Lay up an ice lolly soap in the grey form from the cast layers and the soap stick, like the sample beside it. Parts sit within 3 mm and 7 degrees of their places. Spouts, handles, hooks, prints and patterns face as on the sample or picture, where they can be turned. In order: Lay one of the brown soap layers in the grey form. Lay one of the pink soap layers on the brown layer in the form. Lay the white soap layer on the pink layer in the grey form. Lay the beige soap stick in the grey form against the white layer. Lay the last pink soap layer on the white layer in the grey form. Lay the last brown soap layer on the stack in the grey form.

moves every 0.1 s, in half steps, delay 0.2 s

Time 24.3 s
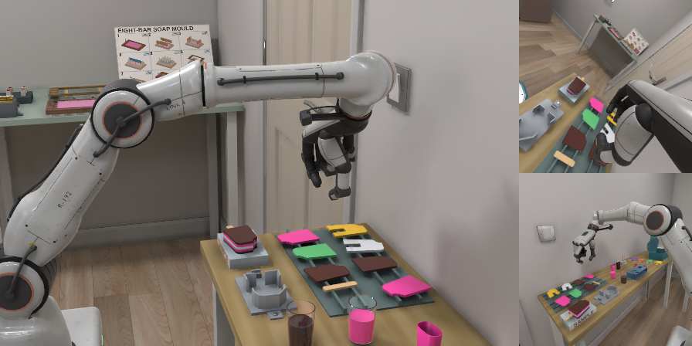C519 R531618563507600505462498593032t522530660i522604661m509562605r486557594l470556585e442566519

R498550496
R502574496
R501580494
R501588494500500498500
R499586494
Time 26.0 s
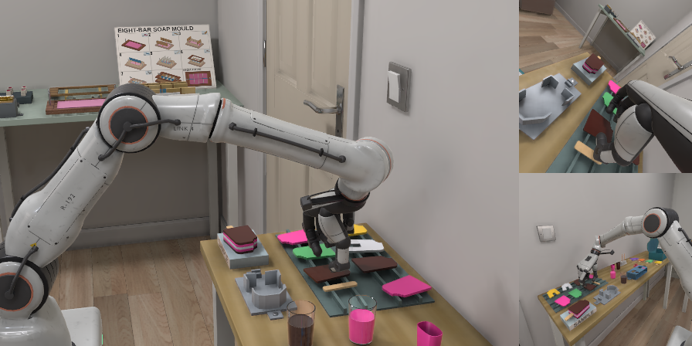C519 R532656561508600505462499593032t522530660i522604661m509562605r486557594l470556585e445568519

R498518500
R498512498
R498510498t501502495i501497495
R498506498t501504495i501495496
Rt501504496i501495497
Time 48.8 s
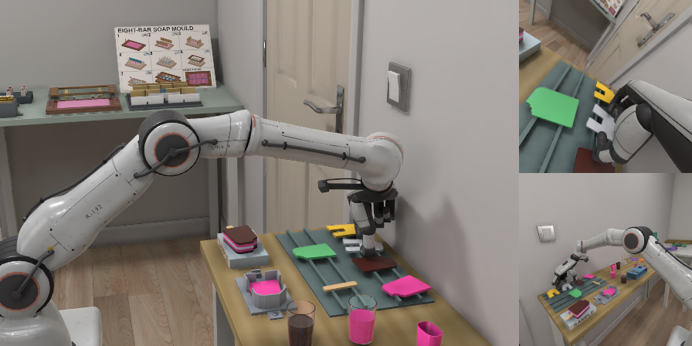C519 R556662594509600503499497600029t523531657i524601657m509562598r486557588l470557579e457583532

R498496498i500496499m500500499r500501498
R500492498
R498480498500504500500t501505498i501495499m500501498r500501497l500501498
R495466495500510500500t501506498i501494499m500501497r500501497l500501497
R482452486500520500500
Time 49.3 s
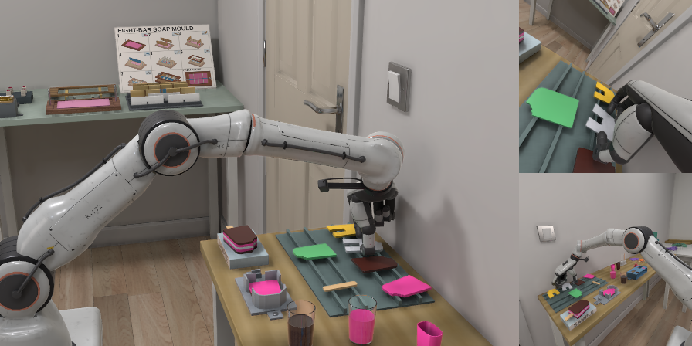C519 R557661594509600503499497600029t523531657i523601656m509562596r486558585l470557577e457582532

R471446473500530498500m500501496r499501497l500501497
R455458459500536498500
R446480450500538500500
R441496446500538500500m500500499r500502498
R441498446500536500500
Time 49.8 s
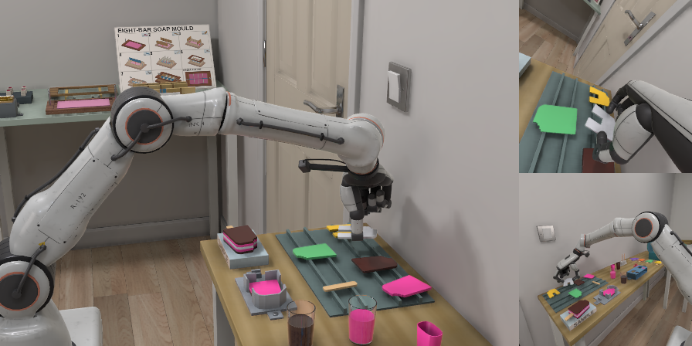C519 R549651587510600500524497597030t523532657i523601657m509564590r485559581l469559573e439565526

R439498445498536500500
R439498445498538500500
R439498447498538502500
R441498446498536502500
R441500446496536500500
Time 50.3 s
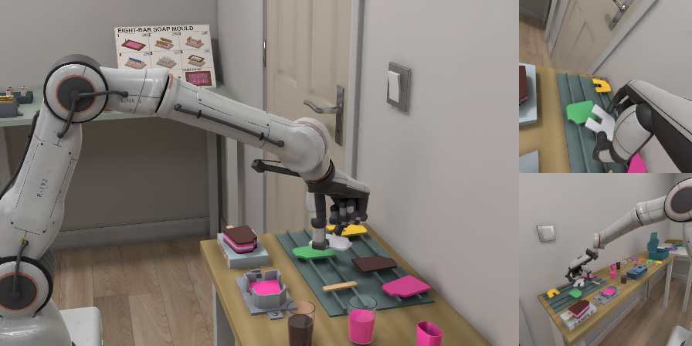C519 R534651572510600498557496582030t523532657i523601657m509564590r486561579l469559573e415554520

R441500446496536500500
R442502448498536502500
R441504446498536502500
R441508446496536502500
R446510448496536502500
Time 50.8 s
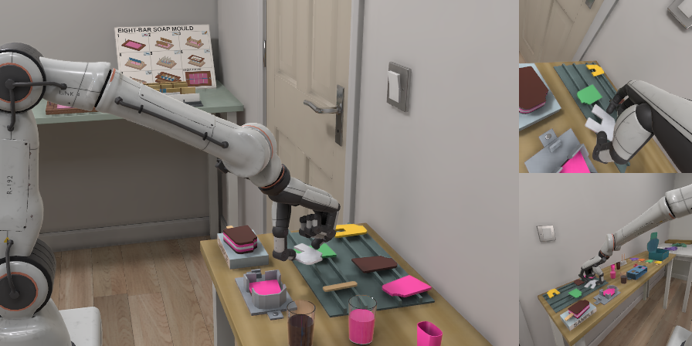C519 R520651559508600495580496560030t523532657i523601657m509564590r486561579l469559573e397550516

R450512451496534502500
R454512455496530500500
R464510464496524502500
R473506473496518502500
R486504484496510502500
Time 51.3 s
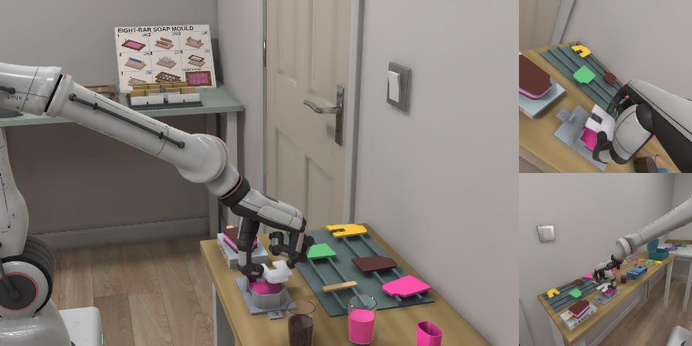C519 R505654545506600494595496531030t523532657i523601657m509564590r486561579l469559573e379551512

hold
hold
hold
R502502498504496504500
R504506496511494507500
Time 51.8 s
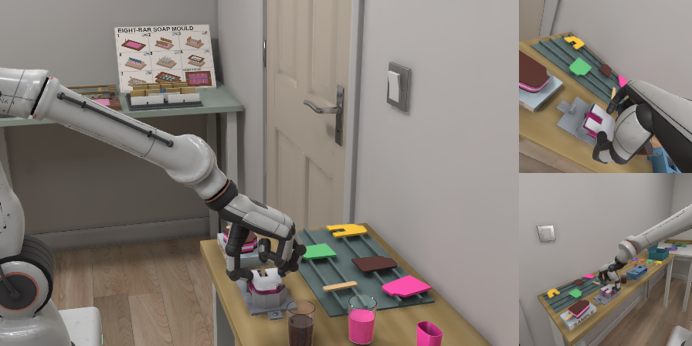C519 R501655542504600492597498523030t523532657i523601657m509564590r486561579l469559573e375552511

R504510496509494505500
R502514498
R500516500
R500516500
R500512500
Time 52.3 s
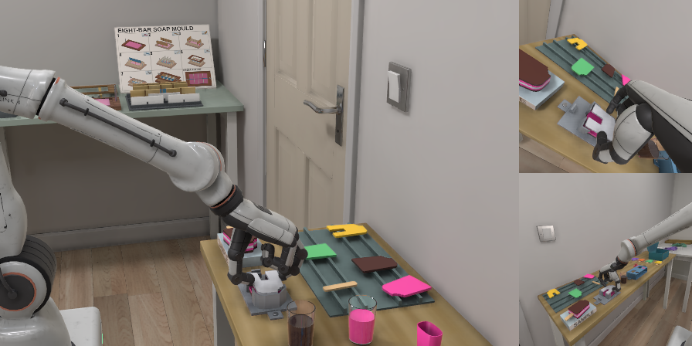C519 R502658541501600497596500527030t523532657i523601657m509564590r486561579l469559573e378551512

R500510498
hold
hold
hold
hold
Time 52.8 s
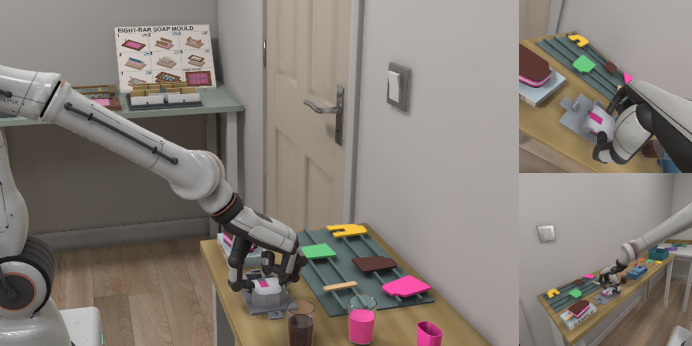C519 R502661541501600497596500527030t523532657i523601657m509564590r486561579l469559573e379551512

R500500500t500505498i500496499m500500499
Rt500502500i500499500m500500499
R500498500t500499501i500500501m500500501
R500494498t499498503i500501503m500500501
R500490498t498499502i499502503
R498488500t499499502m500499506r500498505l501498503
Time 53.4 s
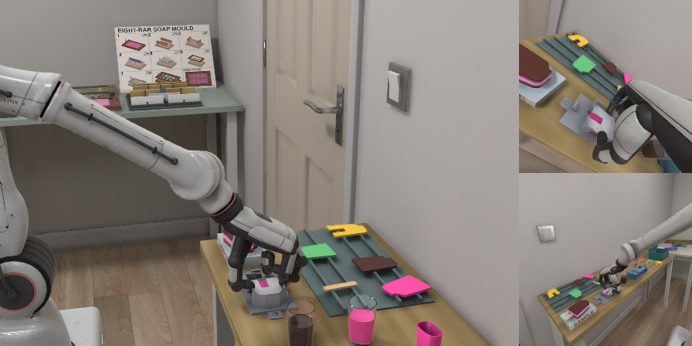C519 R502661542501600497596500527030t523531657i523601658m509564590r486561579l469559573e379551512

R498484500m500498510l501496505
R500478498t502503495i501498496m500498514r500497513l501497511
R502472498500488500500t502505495i501496496r500498511
R504470500500476500500i501496497l501500506
R512472501500468498500i501496499
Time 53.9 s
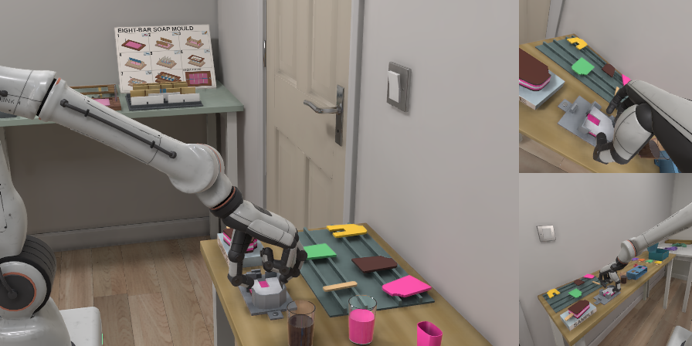C519 R502656541501600497596499528028t523532657i523602658m509561603r486558589l469555581e377551512

R519478504502464498500i501495500
R527486503502462500500t500501500i501495500
R530492502500462500500t500504500i500495500
R530498502500464498500t500505500i500495500
R530500502502464498500t500505500i500495500
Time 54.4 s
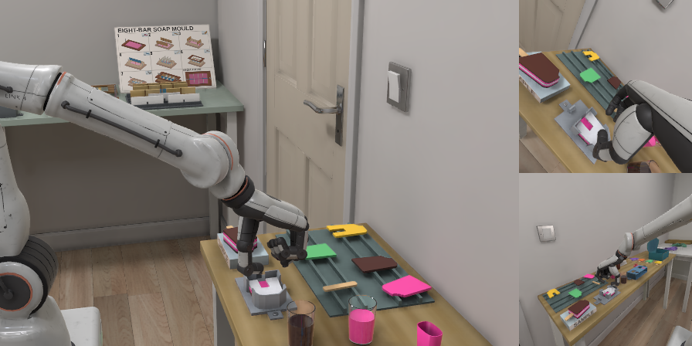C519 R506651542504600497584499554022t524535655i524595656m509561605r486557594l470555584e382551514

R530500500502464498500i501495500
R530500500502462498500t501503500i501495500
R530500500500462498500t501503500i501495500
R530502502500464500500t500503500i500498500
R530502502500464500500t500504500
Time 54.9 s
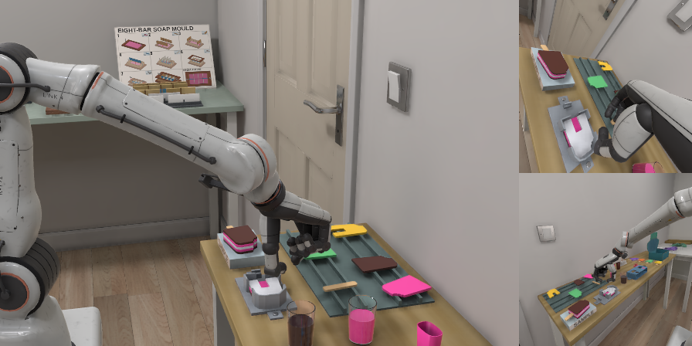C519 R515651543506600499558498582011t524541655i525587657m509561605r486557594l470555585e401551514

R530504500500464498500t500504500
R528506501500464498500t500500499i500499499
R526508501500464500500t500502498i500496498m500500498r500500498l500500499
R529510503502464500500t500500499i500499500m500501500r500500499l501500500
R529512503502464498500t500504499i500497499m500501499r500500498l500500499
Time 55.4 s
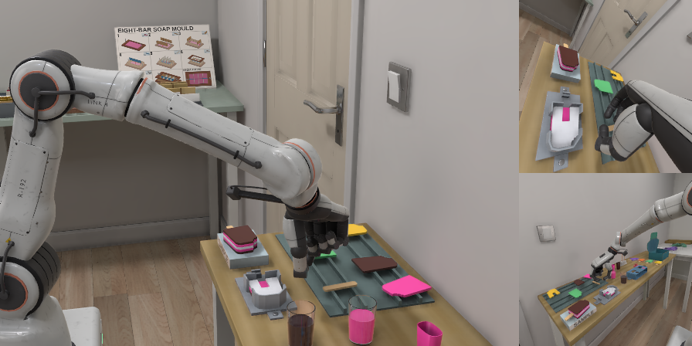C519 R523652544508600500526498596007t524545654i525585656m509561605r486557594l470555584e419555513

R526514501500462498500t501506498i501495498m500500496r500500496l501501496
R524514501500464500500t500501501i500501501m500500501r500500501l500500501
R522514501500468500500
R520514502500470498500l500500503
R514510500500476498500
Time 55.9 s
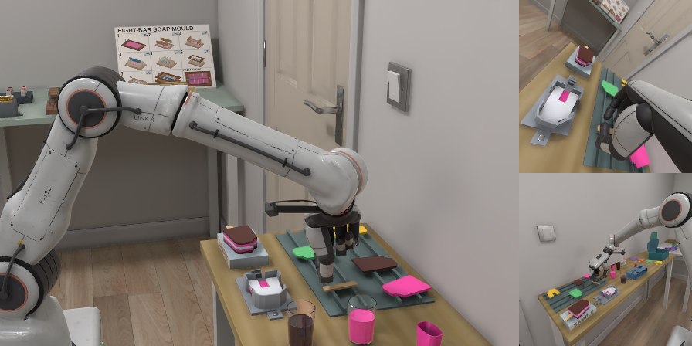C519 R530655545508600503495498600000t525550653i526581655m509561602r486557591l470556582e433561513

R510508501500482500500
R504504500
R500502500
hold
hold
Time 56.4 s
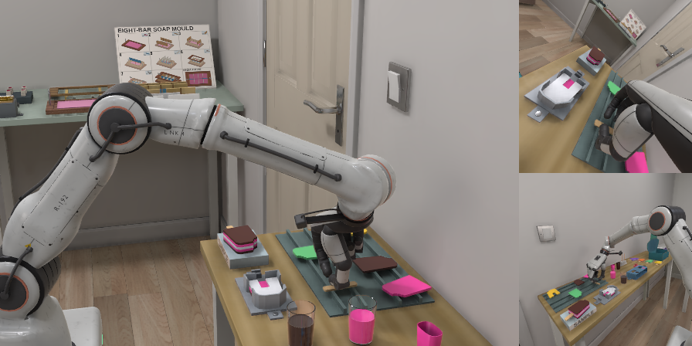C519 R534658545508600504475498597004t525548655i525585657m509562605r486557594l470556585e443567513

hold
hold
R498496498
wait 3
R500504500498498500500
R500510502498496500500
R498516502
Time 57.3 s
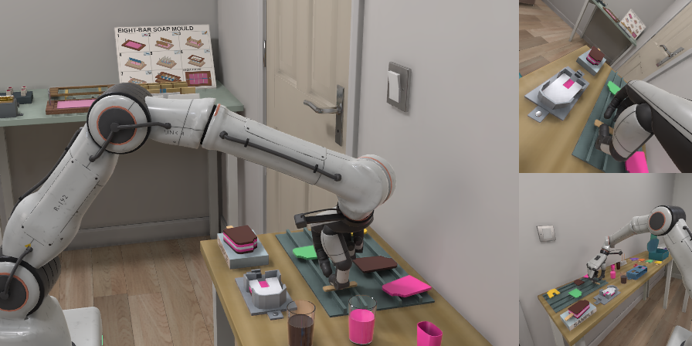C519 R534658545508600504476498597004t525548655i525585657m509562605r486557594l470556585e443567513

R498516498
R498514498
R498510498t500504500i500497500
R498504500t500506500i501495500
R500500500t500506500i501494500
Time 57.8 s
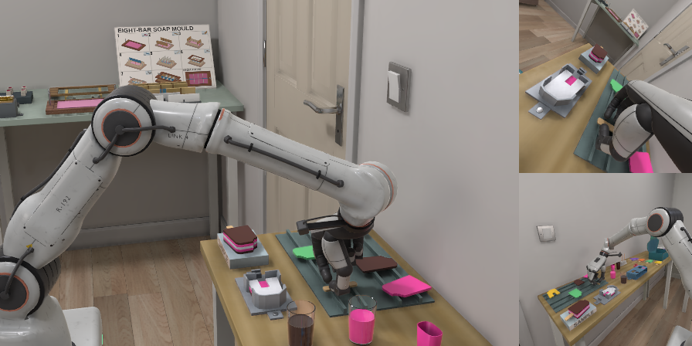C519 R534663545508600504474499597004t525548655i525585657m509562605r486557594l470556585e444568513

Ri501494500
R498500498t500500499i500498498
Rt500503497i500496496m500500497r500500497l501500497
Rt501506496i501494495m500499495r500500496
Ri501494497r500500496l501501496
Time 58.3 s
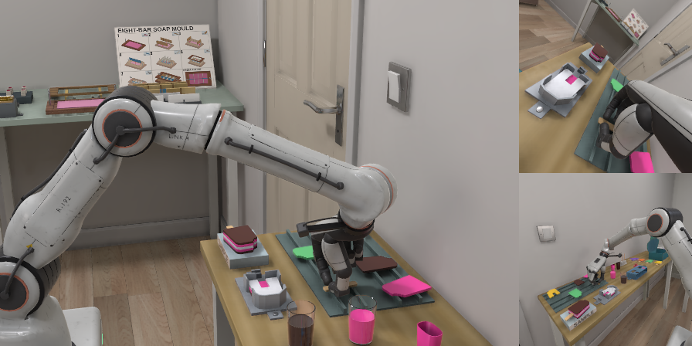C519 R534663545508600504474499597000t524551655i526581657m509562605r486557594l470556585e444568513

Rm500500495r500500496l501501496
Rm500500495r500500496
R498498500r500500496l501501497
R498494500m500500496r500501496l500501497
R498484500500502500500m500500496r500501496l500501497
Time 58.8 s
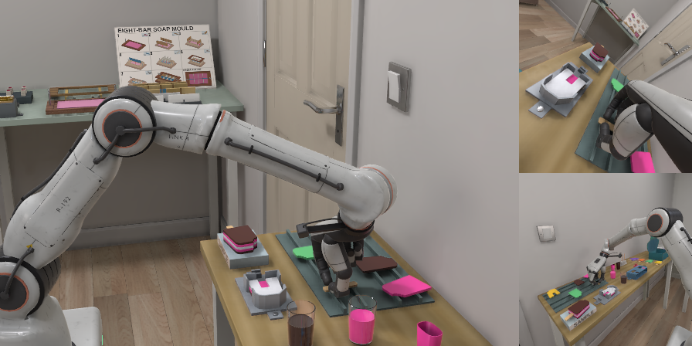C519 R534663545508600504474499597000t524551654i526582657m509561597r486557587l470557579e444568513

R498474500500508500500m500500496r499501496l500501497
R496466500502520502500m500501497r499501496l500501497
R492462503502532502500
R485462506502538502500m500502498r500502498l500501498
R475466513502538504500
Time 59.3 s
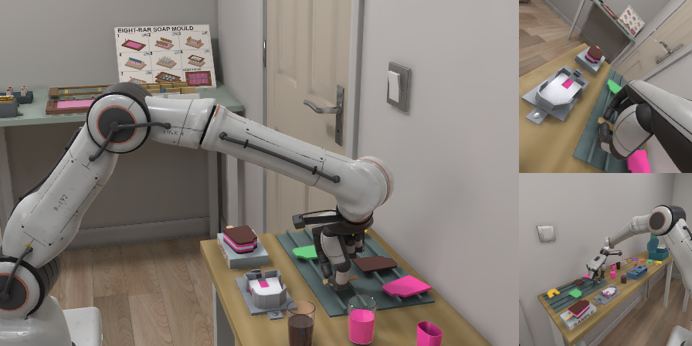C519 R534658545507600503484498599000t524551654i526581657m509562591r486558581l469559574e439564513

R470476516502538504500
R466482518502538502500m500501499r499502499
R462490519502536502500
R462494521502536504500
R462498521502538504500
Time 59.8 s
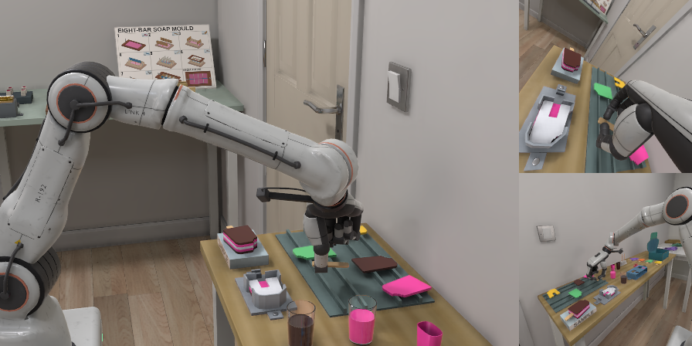C519 R527651549505600503521496598001t524551654i526581657m509564589r486561579l469560572e422556514

R460498521502538502500
R462498519500538502500
R462498519500538504500
R462498519502536504500
R462500519502536502500
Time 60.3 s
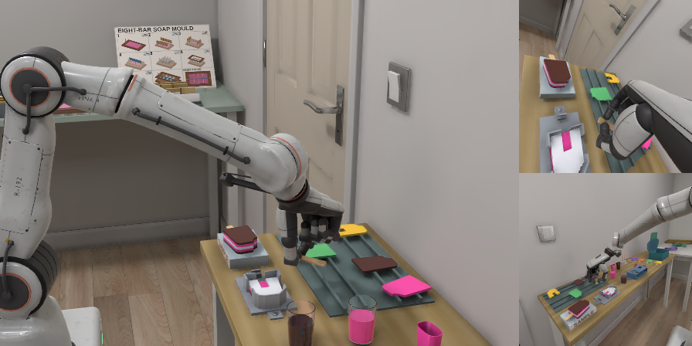C519 R518651554503600503551496586001t524551654i526581657m509564589r485561579l469560572e407552515

R462502519502536502500
R462502521502538504500
R464504518500538504500
R466506518500536504500
R468506516500532504500
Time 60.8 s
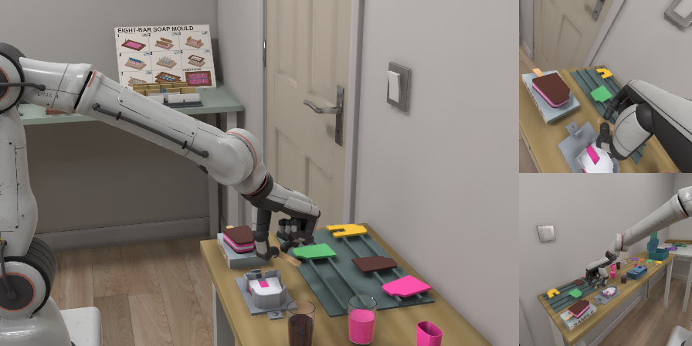C519 R507651560500600505580496560001t524551654i526581657m509564589r485561579l469560572e388550514

R470506516502532504500
R472506515502530502500
R472508515500530502500
R473508513500528504500
R479508511500524504500
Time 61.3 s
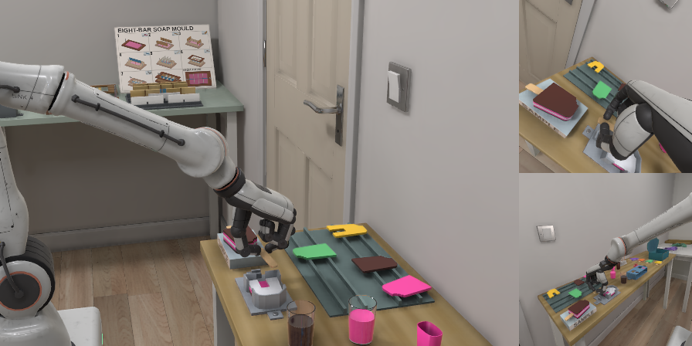C519 R499653565500600507593498536001t524551654i526581657m509564589r485561579l469560572e381551511

R487504506500518502500
R492502503
R498500500
hold
hold
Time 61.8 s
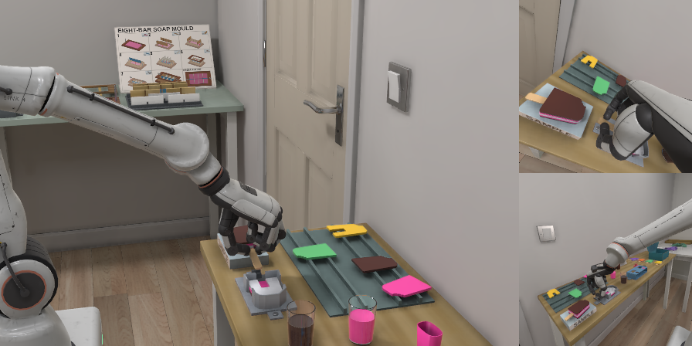C519 R494655567499600507598500517001t524551654i526581657m509564589r485561579l469560572e378551508

hold
hold
R500500498
hold
hold
R500500500
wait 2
R500504500
R502510500502500498500
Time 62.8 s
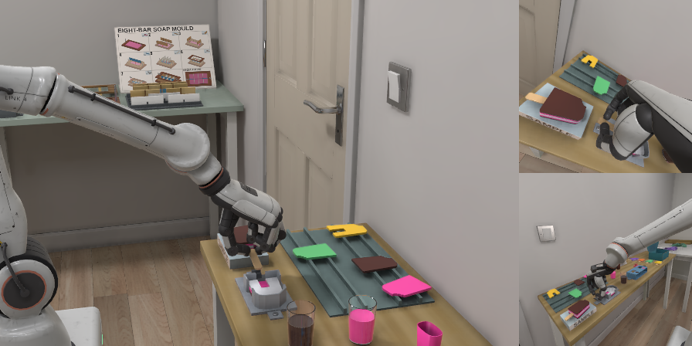C519 R495655567499600507598500518001t524551654i526581657m509564589r485561579l469560572e379551508

R502516500
R502514498
R501512494
R501508488
R502506482
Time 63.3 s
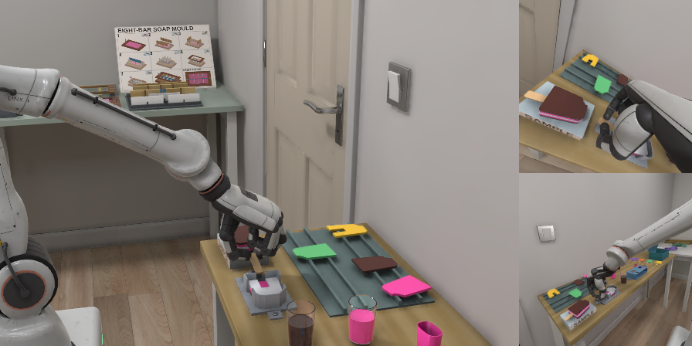C519 R495658567500600508598499518001t524551654i526581657m509564589r485561579l469560572e380551509

R506502479
R507500475
R507500473498500500500
R505502475496500498500
R506502479492502497500
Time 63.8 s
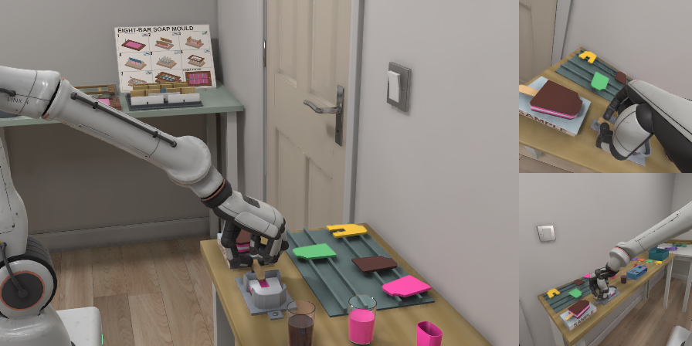C519 R496660562500600508598499518001t524551654i526581657m509564589r485561579l469560572e379551510

R504502481490500497500
R504502483490500497500
R501506488490500497500
R500506496490500497500
R500506502490500497500
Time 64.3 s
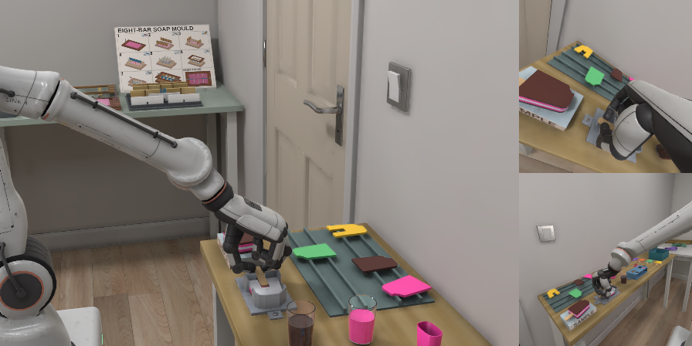C519 R498661557501600501598498518001t524551654i526581657m509564589r485561579l469560572e379551510

R500504504490500497500
hold
R498500500
hold
hold
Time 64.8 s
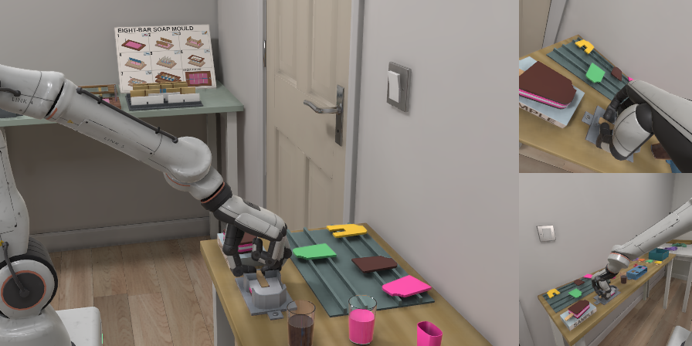C519 R498662557504600493598498518001t524551654i526581657m509564589r485561579l469560572e381551510

R500498498t501506498i501495498
Rt500502499i500498499
R500496500t500499500i500501500
R500496500
R500494498t500498500i500502500
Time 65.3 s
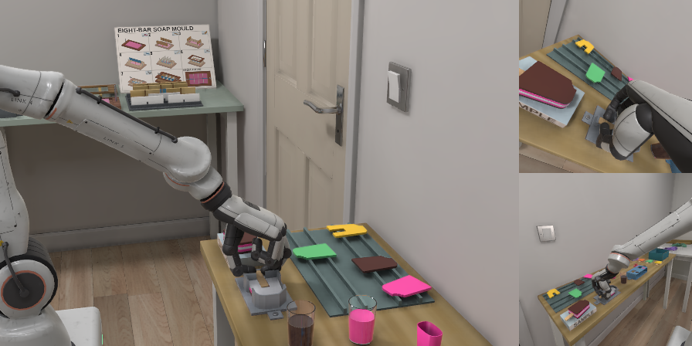C519 R498662557504600493598498518001t524551655i526582657m509564589r485561579l469560572e381551510

R500494498t500498500i499503500m500498505r500499502l500499502
R500486498m500499508r500497509l501497507
R500476500500502500500t500498500i499502500m500499508r500499507l501498505
R508460497504510498500t500493500i499507500m500500509r500499504l501498508
R519450494508520497500t500487502i499512500m499502505r501497505l501499506
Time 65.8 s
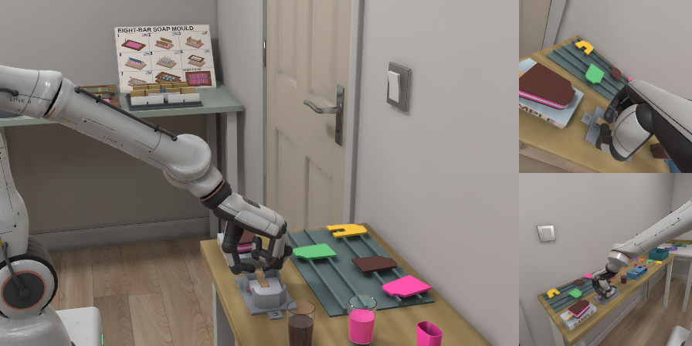C519 R498660557504600493598498517004t524549654i525585657m509563595r486559585l469557577e380551509

R543460491510528497500t499484503i498515502m499500503r500497505
R565480488509532495500t498487505i498512504m500500503
R579494487511534495500m500498504r500501502l500500501
R581498484511534495500r500501502
R581500482511536493500r500501502
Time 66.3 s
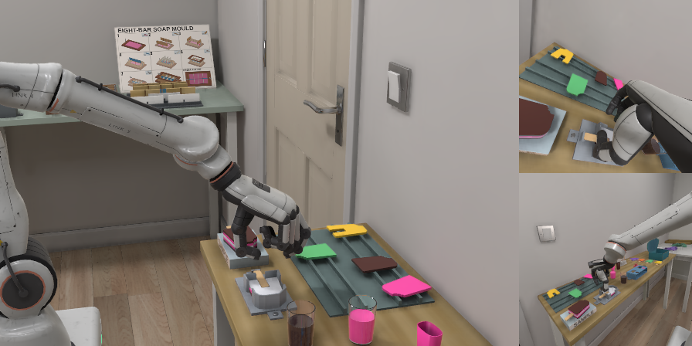C519 R506651556506600499600494498029t523532658i523601659m509563602r486556591l470556584e383551511

R579500485511536493500
R579500487511534493500
R579500485511534491500
R579500485511536491500
R579502485511536493500
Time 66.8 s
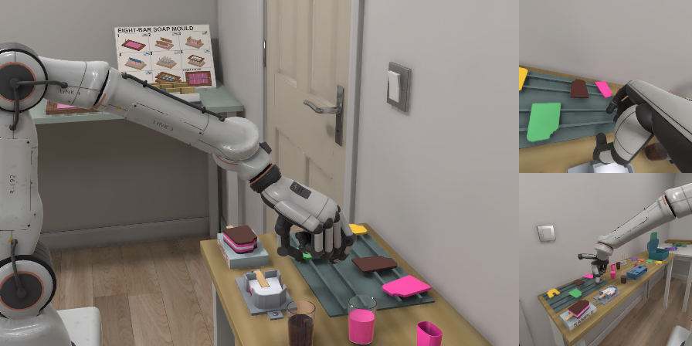C519 R528651552511599508594493465032t522529660i522603661m509562605r486557593l469556584e400551518

R577504487511536493500
R577506487511536493500
R577510487511534493500
R577514487509534493500
R569514488509532493500
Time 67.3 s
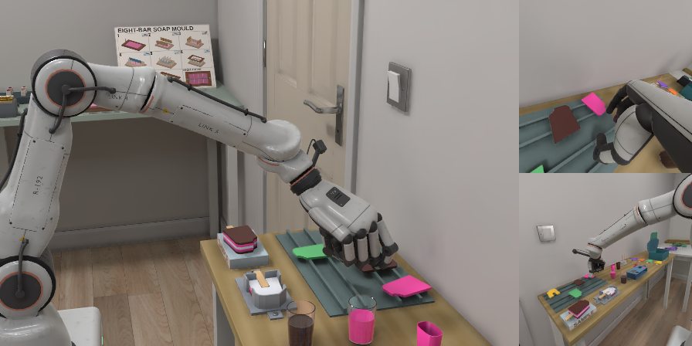C519 R552652549520597515574494433032t522529660i522603661m509562605r486557593l469556584e422557525

R561514489509530493500
R549512490507524493500
R536510494505518495500
R518504496
hold
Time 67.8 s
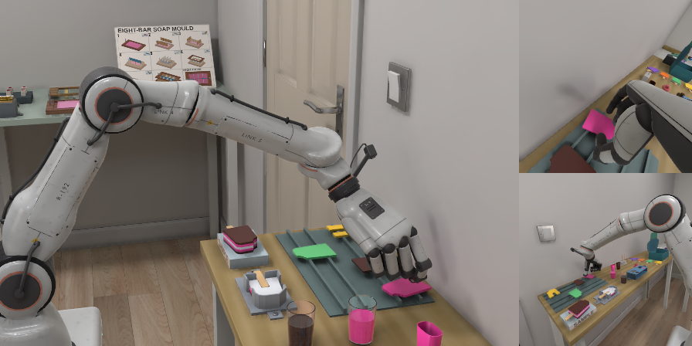C519 R570656547529594516554498416032t522529660i522603661m509562605r486557593l469556584e437565530

R498498498500500498500
hold
hold
R500508502
R502520502
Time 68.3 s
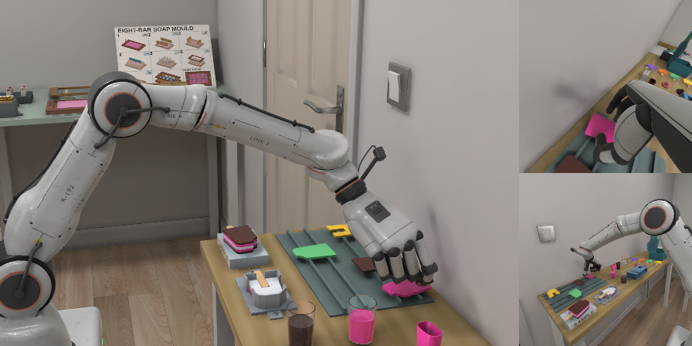C519 R571656546530594516552498415032t522529660i522603661m509562605r486557593l469556584e437565530

R500524502
R498520498
R498512498
R500508498t501503495i501498496
Rt501505495i501495496
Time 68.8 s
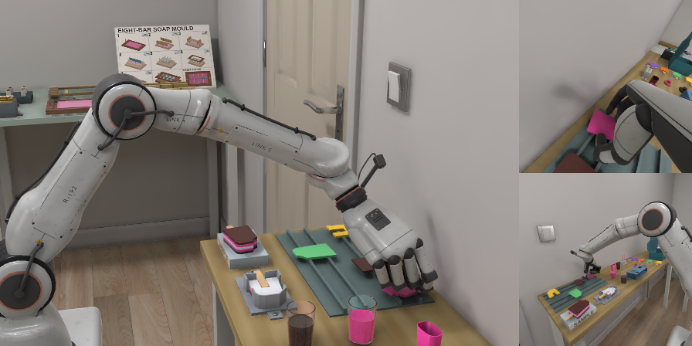C519 R572661547530594516552498415032t522529660i522603661m509562605r486557593l469556584e439566531

R498502498t501505496
Rt499501502i499499501l501500500
Rt499502502i500496501m500500497r500501497l501500497
Rt499504501m500500495r500500496
Rt500503499i501497499r500500496l501501496
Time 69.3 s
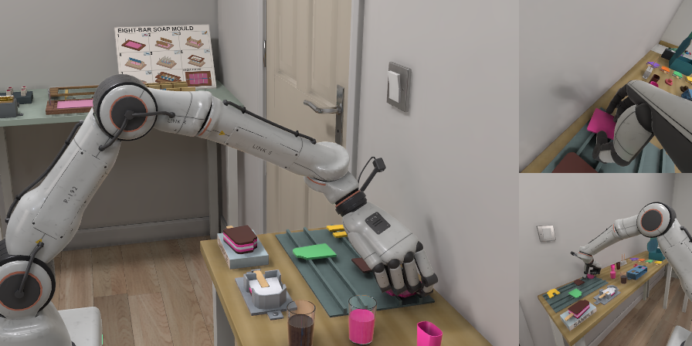C519 R572662547530594516552498415029t523531657i523602658m509562605r486557593l470556584e439566531

Rm500500495r500500496l501501496
Rm500500496r500500496
Rm500500496r500501497l500501497
hold
R498496500m500501499r499502498
